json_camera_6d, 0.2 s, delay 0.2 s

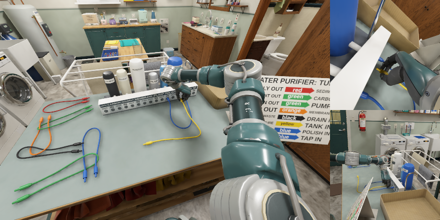R 104 -69 774, -5 69 72, 95 -19 25, 9, tips 15 36 123, 23 59 125, 6 59 124, -10 43 56, -22 42 51. Base. Head -36 43. Camera 1380, 0 -73 -68
{"arm": {"position": [0.104, -0.069, 0.774], "rotation": [-0.309, -0.695, 0.649, 0.950, -0.188, 0.251], "gripper": 0.009, "thumb": [0.015, 0.036, 0.123], "index": [0.023, 0.059, 0.125], "middle": [0.006, 0.059, 0.124], "ring": [-0.010, 0.043, 0.056], "little": [-0.022, 0.042, 0.051]}, "base": [0.000, 0.000, 0.000], "head": [-0.627, 0.749]}

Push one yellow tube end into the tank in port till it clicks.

{"arm": {"position": [0.099, -0.077, 0.783], "rotation": [-0.309, -0.689, 0.656, 0.950, -0.185, 0.253], "gripper": 0.000, "thumb": [0.017, 0.051, 0.118], "index": [0.022, 0.052, 0.123], "middle": [0.005, 0.052, 0.120], "ring": [-0.011, 0.042, 0.056], "little": [-0.021, 0.041, 0.051]}, "base": [0.000, 0.000, 0.000], "head": [-0.626, 0.749]}
